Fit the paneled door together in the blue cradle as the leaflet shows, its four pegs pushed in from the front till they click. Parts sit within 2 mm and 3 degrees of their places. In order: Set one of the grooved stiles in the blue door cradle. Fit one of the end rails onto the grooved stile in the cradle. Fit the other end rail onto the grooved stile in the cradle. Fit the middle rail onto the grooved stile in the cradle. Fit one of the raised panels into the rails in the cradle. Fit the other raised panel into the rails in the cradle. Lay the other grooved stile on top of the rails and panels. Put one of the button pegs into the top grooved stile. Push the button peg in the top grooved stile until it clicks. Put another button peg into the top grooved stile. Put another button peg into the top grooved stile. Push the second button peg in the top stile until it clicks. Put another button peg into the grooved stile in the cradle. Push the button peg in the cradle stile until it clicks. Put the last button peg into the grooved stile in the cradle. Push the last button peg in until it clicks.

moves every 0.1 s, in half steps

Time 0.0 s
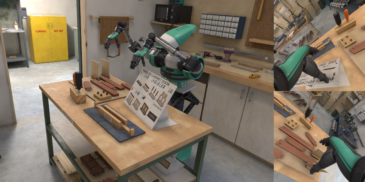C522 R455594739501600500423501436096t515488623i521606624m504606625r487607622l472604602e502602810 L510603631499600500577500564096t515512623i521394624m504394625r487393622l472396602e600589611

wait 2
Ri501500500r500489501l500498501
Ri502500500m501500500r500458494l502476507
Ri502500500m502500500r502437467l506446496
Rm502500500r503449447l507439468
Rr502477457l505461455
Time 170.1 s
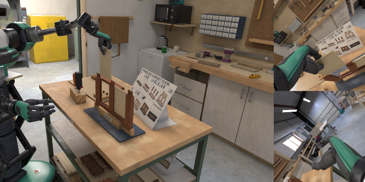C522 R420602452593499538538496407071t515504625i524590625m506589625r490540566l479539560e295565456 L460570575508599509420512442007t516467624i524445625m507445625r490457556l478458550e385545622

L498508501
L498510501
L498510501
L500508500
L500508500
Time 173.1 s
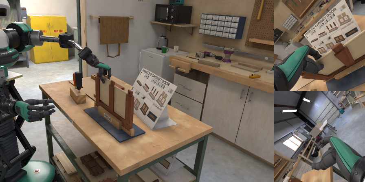C522 R420602452593499538538496407071t515504625i524590625m506589625r490540566l479539560e295565456 L460616575507599509419511442007t516467624i524445626m507445625r490457556l478458550e388565626

L498524501
L497516499
L498512501
hold
L500500500e499494498
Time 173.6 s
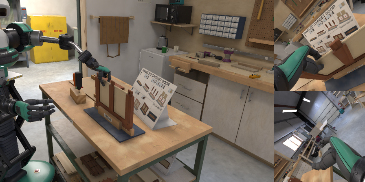C522 R420602452593499538538496407071t515504625i524590625m506589625r490540566l479539560e295565456 L460620575508599509419512442007t516467624i524445626m507445625r490457556l478458550e388568626

hold
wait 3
Lt501490497i499505498m499504498
Lt500499500i500501500m500501500
Lt500501500i500499500m500499500
Lt500501500i500498500m500498500
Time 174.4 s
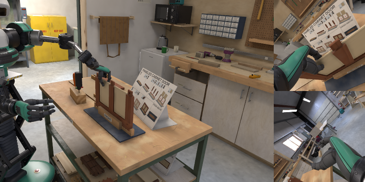C522 R420602452593499538538496407071t515504625i524590625m506589625r490540566l479539560e295565456 L460620575507599509419511442010t516469625i524443626m507444626r490457556l478458550e388567626

Lt500502500i500498500m500498500
Lt500502500i500497500m500497500
Lt500507500i500490500m500490500r500502504l501501503
Lt500512500i499485500m500485500r500501504l500501503
Lt500516500i499482500m500482500r500502507l501502506
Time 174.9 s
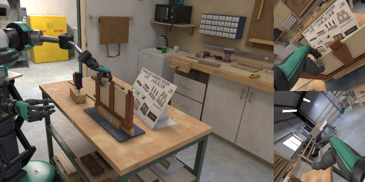C522 R420602452593499538538496407071t515504625i524590625m506589625r490540566l479539560e295565456 L460620575507599509419511442032t515478625i524431626m507431626r490458559l478459553e388567626

Lt500517500i500483500m500482500l500501503
Lt500518500i500483500m500483500r500500503
Lt500513499i500486499m499486499r500500502l500500502
Lt500506499i500492499r500500502
hold
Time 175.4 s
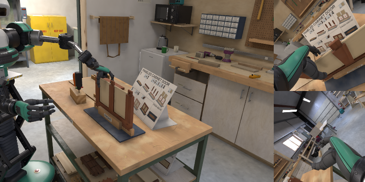C522 R420602452593499538537496407071t515504625i524590625m506589625r490540566l479539560e295565456 L460620575507599509419511442073t515498624i524410625m506409625r490459564l478460557e388567626

Lm500499500r500500502l501500502
hold
L500492500
L500480500
L501464502
L501450504
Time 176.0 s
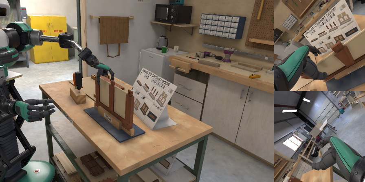C522 R420602452593499538538496407071t515504625i524590625m506589625r490540566l479539560e295565456 L460614575507599509419511442074t515497624i524409625m506408625r490459566l479460559e388565626

L506444511497500503500
L513450525494502508500
L522462547489504512500
L532478569485506518500e496486550
L536494589480506522500
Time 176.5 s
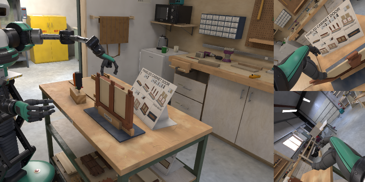C522 R420602452593499538538496407071t515504625i524590625m506589625r490540566l479539560e295565456 L465604586497600500417497445074t515497624i524409625m506408625r490459566l479460559e387561634

L537504602478506522500
L530514608479506520500
L522518609480504515500
L516520609481502513500
L512522610482500510500
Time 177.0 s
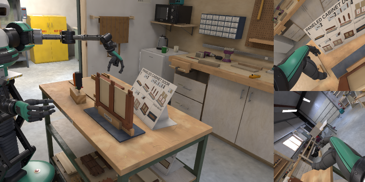C522 R420602452593499538538496407071t515504625i524590625m506589625r490540566l479539560e295565456 L471608611482597483417476451074t515497624i524409625m506408625r490459566l479460559e385563649

L507524609485498507500e484508552
L505528608489498506500e482508546
L501528608491498503500e478510548
L496528607492496501500e478510548
L494532606494496500500e473508545
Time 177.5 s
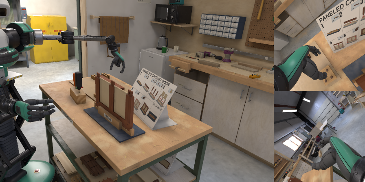C522 R420602452593499538538496407071t515504625i524590625m506589625r490540566l479539560e295565456 L472615640478593472419467452074t515497624i524409625m506408625r490459566l479460559e379566662

L491534604496496499500e474508541
L487534604499494496500e472512543
L484534603501494496500
L482534601503494495500
L479538600504496494500
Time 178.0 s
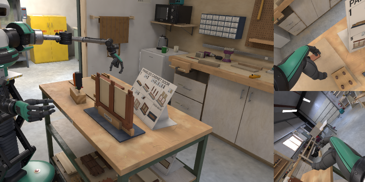C522 R420602452593499538537496407071t515504625i524590625m506589625r490540566l479539560e295565456 L468625668482594470420468449074t515497624i524409625m506408625r490459566l479460559e372569673

L478538598508496491500
L476538599509496490500
L474538598510496492500
L471540596510496492500
L469542595512496492500
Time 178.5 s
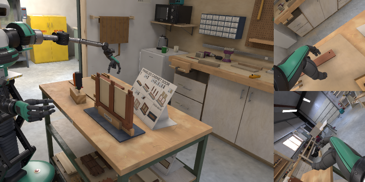C522 R420602452593499538538496407071t515504625i524590625m506589625r490540566l479539560e295565456 L462636694490597477420478444074t515497624i524409625m506408625r490459566l479460559e364571682

L466542594515498493500
L466542592516498492500
L463544591516498492500
L460546587515500493500
L461548583515500495500
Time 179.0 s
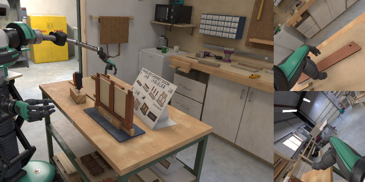C522 R420602452593499538538496407071t515504625i524590625m506589625r490540566l479539560e295565456 L452649722497600492420493441074t515497624i524409625m506408625r490459566l479460559e357572687

L464548574515500495500
L471548556511500494500
L479544539508500497500
L490538520506500498500
L496526508
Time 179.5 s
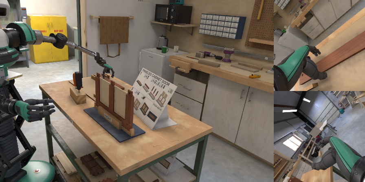C522 R420602452593499538538496407071t515504625i524590625m506589625r490540566l479539560e295565456 L446661734500600500420500440074t515497624i524409625m506408625r490459566l479460559e357577686

hold
hold
hold
L500500500
hold
L497504499
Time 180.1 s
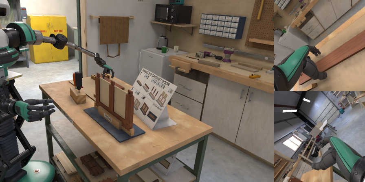C522 R420602452593499538538496407071t515504625i524590625m506589625r490540566l479539560e295565456 L446662734500600500420500440074t515497624i524409625m506408625r490459566l479460559e357578686

L497508497
L495510497
L495510497499498498500
L497510497
L497510497
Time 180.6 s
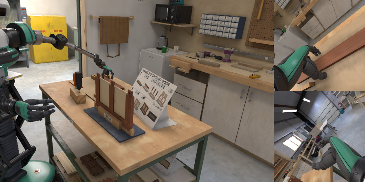C522 R420602452593499538538496407071t515504625i524590625m506589625r490540566l479539560e295565456 L445664733501600500420501440074t515497624i524409625m506408625r490459566l479460559e356579686

L497512497
L497512499
L499510498
L500510500
L498510501
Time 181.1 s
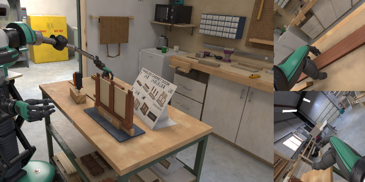C522 R420602452593499538538496407071t515504625i524590625m506589625r490540566l479539560e295565456 L445667733501600500420501440074t515497624i524409625m506408625r490459566l479460559e357581685

L498510501
L500508500
L502508499
L500506500
L500506500
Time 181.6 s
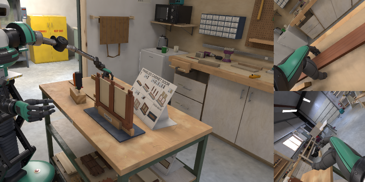C522 R420602452593499538537496407071t515504625i524590625m506589625r490540566l479539560e295565456 L445670733501600500420501440074t515497624i524409625m506409625r490459566l479460559e358583684

L500508500
L500500500
Lt500500501
Lm500500501
hold
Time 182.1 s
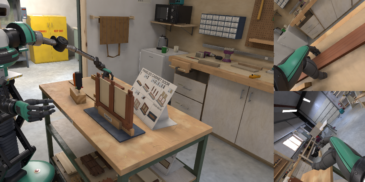C522 R420602452593499538538496407071t515504625i524590625m506589625r490540566l479539560e295565456 L445670733501600500420501440074t515498625i524409625m506409625r490459566l479460559e358583684

L497500499
hold
L497500499
L497496499498502501500
L500494500m500501500
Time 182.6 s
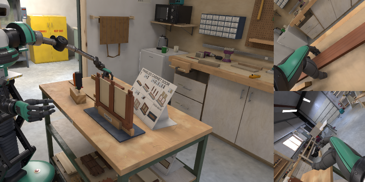C522 R420602452593499538538496407071t515504625i524590625m506589625r490540566l479539560e295565456 L444669733501600500420500440074t515498625i524409625m506408626r490459566l479460559e358582684

L500494500
hold
hold
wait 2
Lt500497499i497506500m498506499
Lt502482499i497515500m498513500
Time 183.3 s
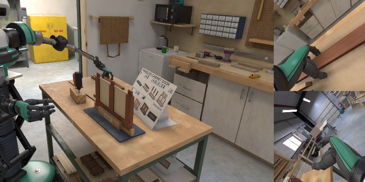C522 R420602452593499538538496407071t515504625i524590625m506589625r490540566l479539560e295565456 L444669732501600499420500440074t515498625i524409625m506409626r490459566l479460559e357582685

Lt503471500i500507502m497508503
Lt504468497i501511499m499516496
Lt504470492i500500499m500516496
Lt501498499i499514499m501516496
Lt500496500i500510501m501516496
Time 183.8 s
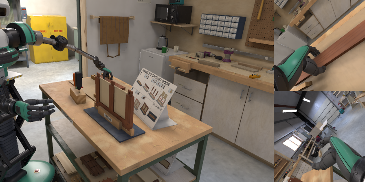C522 R420602452593499538538496407071t515504625i524590625m506589625r490540566l479539560e295565456 L444669732501600499420500440044t520477625i522418625m503420626r490459566l479460559e357582685

Lt498495500m501515496
Lt498487499i501504501m501510497
Lt498487498i501502500
Lm500510497
Li500504500m500511496
Lt497488498i500505500
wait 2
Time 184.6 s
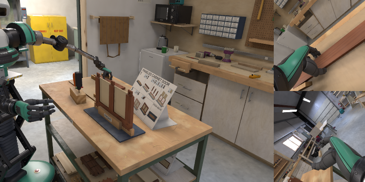C522 R420602452593499538538496407071t515504625i524590625m506589625r490540566l479539560e295565456 L444669732501600499420500440044t519483626i523423627m503425625r490459566l479460559e357582685

L501500502
L503500503
hold
hold
hold
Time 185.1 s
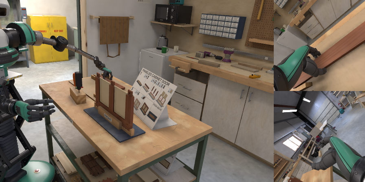C522 R420602452593499538538496407071t515504625i524590625m506589625r490540566l479539560e295565456 L445669733501600499420500440044t518484625i523423627m503426625r490459566l479460559e358582684

L501500502
Lt498487499i498505498m501507501
Lt498478499i498514498m500508502
hold
L500500500i499513499m500510499
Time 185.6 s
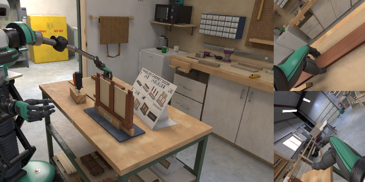C522 R420602452593499538537496407071t515504625i524590625m506589625r490540566l479539560e295565456 L445668733501600499420500440043t517483627i522424627m503425628r490459566l479460559e358583684

Lt500479498
hold
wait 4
Lt498517498i501512497m503509496r500500499
Lt498510499i501515497m503512496r500500497l500500498
Lt498499499i500515496m502512495
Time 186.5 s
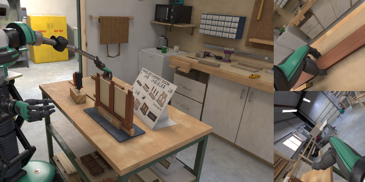C522 R420602452593499538538496407071t515504625i524590625m506589625r490540566l479539560e295565456 L445669733501600499420500440047t516494627i523433626m505433625r490459565l479460559e358583684

Lt500489500i500507498m501506498r500500497l501500497
Lt501492500m500503499r500500497
Lt501496500i500503499m500502500l501499498
Lt502499500i500503500m500501500r500500497l500500498
Lt502501500i500502500l500500498
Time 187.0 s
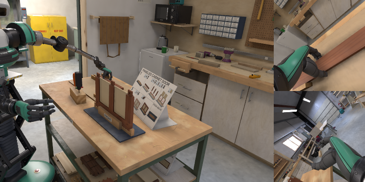C522 R420602452593499538538496407071t515504625i524590625m506589625r490540566l479539560e295565456 L445669733501600499420500440046t517496626i524435625m506435625r490459561l479460555e358583684

Lt501503500m500499500r500499497l500500498
Lt500504500i500501500l500499499
Lt499503499m500501500r500499500
Lt497502499i500502500m500501500r500500502l500500502
Lt497498499i497499500m498502501r500501508l501502506
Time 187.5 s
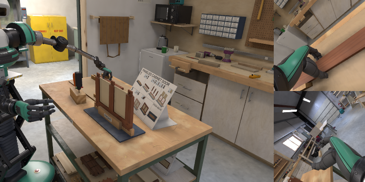C522 R420602452593499538537496407071t515504625i524590625m506589625r490540566l479539560e295565456 L445669733501600499420500440050t517500625i524435626m506435625r490459559l478459553e358583684

Lt500483499m499515493r500501507
Lt502468500i498500500
Lt503466498i500514496m499506500
Lt504460494i500516495m500515493
Lt503461492i500516495m500517491
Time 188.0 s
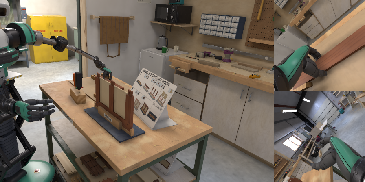C522 R420602452593499538538496407071t515504625i524590625m506589625r490540566l479539560e295565456 L445669733501600499420500440043t516492626i522434626m504435626r490460566l479461559e358583684

Li500516495m501518490
hold
Lt501462493
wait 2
L500490500500502500500
L500480500500504500500
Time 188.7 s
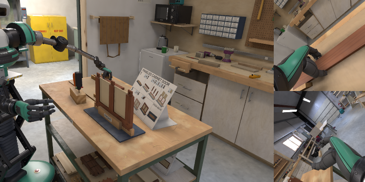C522 R420602452593499538538496407071t515504625i524590625m506589625r490540566l479539560e295565456 L445668733501600499419500441042t518492625i524434626m504435625r490460566l479461559e358582684

L500468500500504500500
L498458501500504500500
L498446501
L500438500500502500500
L500438500
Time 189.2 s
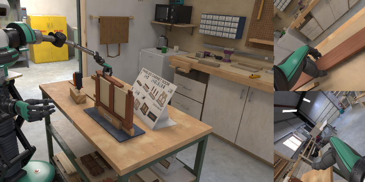C522 R420602452593499538538496407071t515504625i524590625m506589625r490540566l479539560e295565456 L445658733501600500418500443042t518492625i524434626m504435625r490460566l479461559e353574689

L499442498
L499452498
L500464500
L500480500
hold
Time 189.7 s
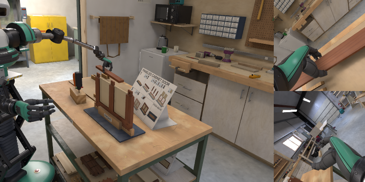C522 R420602452593499538538496407071t515504625i524590625m506589625r490540566l479539560e295565456 L445646733501600500418500443042t518492625i524434626m504435624r490460566l479461559e350569692

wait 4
L499498498
hold
L499498498
hold
L499498498499500498500
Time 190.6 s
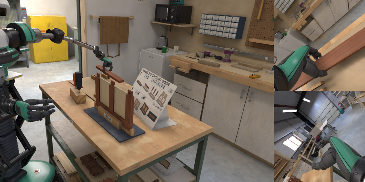C522 R420602452593499538538496407071t515504625i524590625m506589625r490540566l479539560e295565456 L445646733501600500418500443042t518492625i524434626m504435624r490460566l479461559e350569692

R499498498502500499500t500502500i500496500m500497500 L499496498499502498500
R506486494508500497500t500507500i500491500m500492500 L506484487501506504500
R514472487515500493500t500511500i500488500m500488500 L514470472503514508500
R524456477522502490500t500510500i500495500m500495500 L521458455506522511500
R528446471528502488500t500503500i500496500m500495500 L526448445507526515500
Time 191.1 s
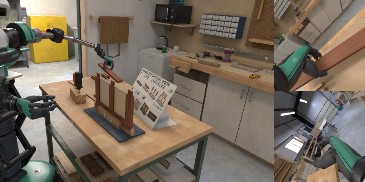C522 R424595449593489536537505407050t515514625i524579625m506580626r490540566l479539560e296564456 L448640726495600503411497454042t518492625i524434626m504435624r490460566l479461559e350568692

R531436468531502485500t500503500 L529440437508528516500
R533434468533502485500m500497499r500500499 L531438435508532518500
R534434469535500484500t500514498i499493499m500493498r500500497l500500498 L529438435510532518500
R533436472535500484500t500502500i500499500m500499500r500500499l500500499 L526444434510532516500
R530442475535502486500t500498500i500501500m500502501r500500501 L522450435510534516500
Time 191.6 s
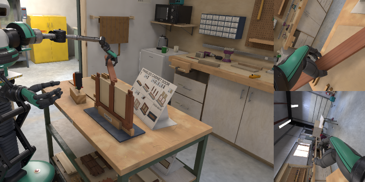C522 R433576441589466529539528413038t515521624i523575625m506575625r490540565l478539559e302564459 L455624710482597516403485480042t518492625i524434626m504435624r490460566l479461559e356568688

R526448478535502486500l501500501 L521454436510534516500
R525454481535500486500e525492513 L519456439509534514500
R523456482533500487500 L517458439511532513500
R523456486533500487500 L516460440511532513500
R521458487535502484500 L513462439511534513500
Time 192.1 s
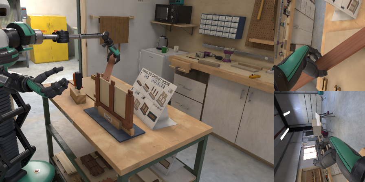C522 R440563436584447515544549425046t515516624i524577625m506577625r490540566l479539560e308563462 L460613694477592532404473508042t518492625i524434626m504435624r490460566l479461559e364569682

R521460487535502486500 L511464439510534511500e526490476
R521462489535500486500 L511466439510534511500e523490475
R518464490535500486500 L510466442512534511500e523492475
R516474492535500486500 L508470442512534511500e523492475
R516470492535500486500 L507468441512534511500
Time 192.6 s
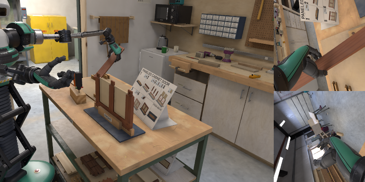C522 R445554432575435495552565444046t515516624i524577625m506577625r490540566l479539560e314562466 L463604679482585550414462534042t518492625i524434626m504435624r490460566l479461559e370567676

R516472492533500487500 L507470441512534511500
R515474495533500487500 L506474443511534509500
R516476497535498486500 L504474444513534508500
R514476497535498486500 L504476444513534508500
R514480497535500486500 L504476444513534508500
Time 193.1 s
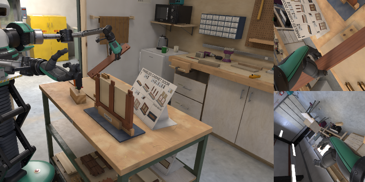C522 R449547430567431473561572467046t515516624i524577625m506577625r490540566l479539560e320561471 L465597664494577564432450553042t518492625i524434626m504435624r490460566l479461559e375565669

R513482500535500486500 L502476444513534508500
R511486502536500488500 L500478445513534508500
R511486502536500488500 L498480446515534508500
R511488502533500487500 L498482446515534506500
R510490505533500487500 L498484446515534506500
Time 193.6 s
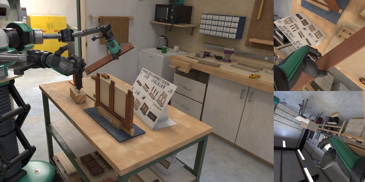C522 R452544430558435451570570491046t515516624i524577625m506577625r490540566l479539560e326560476 L466592650511567573454438564042t518492625i524434626m504435624r490460566l479461559e379564663

R511490507536500488500 L497484448515534506500
R511490507536500488500 L497486448515534506500
R510494509536500488500 L495486449516534503500
R508496512536500488500 L495488447516534503500
R507498515536502488500 L493490449516534503500e506492487
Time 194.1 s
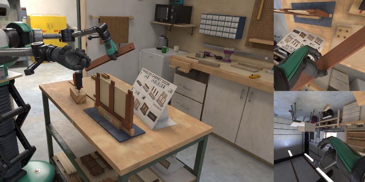C522 R455543432552449431578561513046t515516624i524577625m506577625r490540566l479539560e330558481 L466589636533557575478427565042t518492625i524434626m504435624r490460566l479461559e381563659

R508500516536502488500 L492492450518532502500e503490490
R508502516534500488500 L492492450518532502500
R508502516535500490500 L492494450518534502500
R505502515537502490500 L492492452518534502500
R507502521537502490500 L490494453517532501500
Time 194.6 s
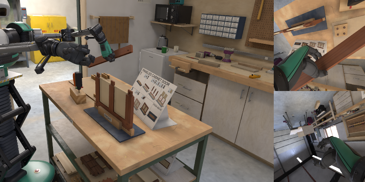C522 R457545436547470417584545531046t515516624i524577625m506577625r490540566l479539560e333557485 L465587622556545570498417555042t518492626i524434626m504435624r490460566l479461559e382562656

R505504521533502491500 L489496455517530501500
R503502516521502493500 L493498473511518501500
L497498491504506501500
hold
hold
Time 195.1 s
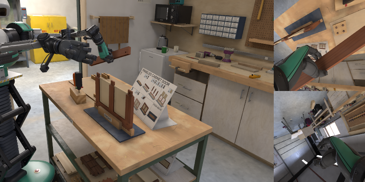C522 R457546438545479413586538535046t515516624i524577625m506577625r490540566l479539560e334557487 L465586617563540566504413550042t519492626i524434626m504435624r490460566l479461559e383562654

R500504513516500497500 L494500481508514499500
R502508525529502492500 L489502461516528499500
R504510530535502490500 L488502451521532499500
R504510530537502490500 L488502453521532499500
R504510530537504492500 L486504454520532497500
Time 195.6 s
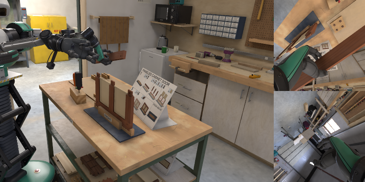C522 R458549445543501410588521542046t515516624i524577625m506577625r490540566l479539560e335557489 L463587606579530554513407533042t519492626i524434626m504435624r490460566l479461559e384562652

R503510533537504492500 L485506456520532497500
R502510537537504492500 L485508455522530497500
R502514537537504492500 L485508455521530495500
R501516540535504492500e503496503 L483510455521530495500
R500516542536504494500 L483512457524530496500
